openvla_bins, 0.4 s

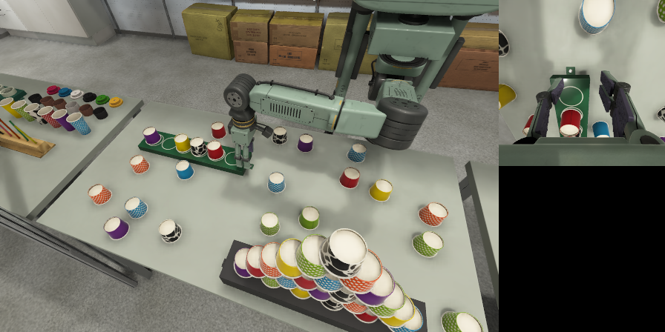R -7 -35 794, 6 62 78, -33 75 -57, 62. Base. Camera 1517, -7 -62 -78

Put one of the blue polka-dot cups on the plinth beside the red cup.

184 161 113 128 128 128 132 128 128 128
